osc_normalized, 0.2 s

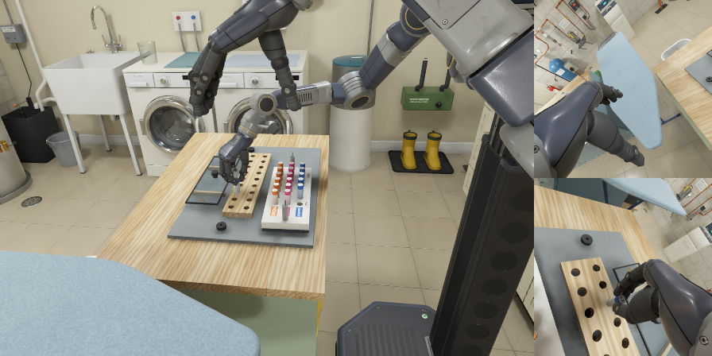R 575 -100 75, 0 0 -100, 77 64 0, 9, tips 15 33 125, 24 56 126, 7 58 126, -10 40 66, -22 40 59. L 420 362 471, 0 0 -100, -100 0 0, 96, tips 15 12 123, 21 -106 124, 4 -106 125, -13 -107 122, -28 -104 102. Base. Camera 321 816 627, 15 -85 -50, -99 -15 -5

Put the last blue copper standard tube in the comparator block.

[-0.002, 0.002, 0.034, 0.000, 0.000, 0.000, 1.00, 0.001, 0.016, -0.007, -0.004, -0.002, -0.006, 0.000, -0.008, -0.005, 0.000, 0.000, -0.010, 0.005, 0.000, -0.019, 0.000, 0.000, 0.000, 0.000, 0.000, 0.000, -1.00, 0.000, 0.000, 0.000, 0.000, 0.000, 0.000, 0.000, 0.000, 0.000, 0.000, 0.000, 0.000, 0.000, 0.000, 0.000, 0.000, 0.000, 0.000]
